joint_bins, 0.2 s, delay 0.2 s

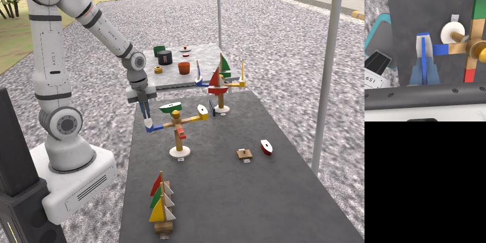R joints 18 3 141 -4 33 121, 358 -103 203, 5 -5 -100, 70 -71 7, 5. Torso joints 534. Base. Camera -477 -873 737, 72 52 -46, 55 -83 -9

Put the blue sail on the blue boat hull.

128 123 127 129 134 128 0 128 128 128 128
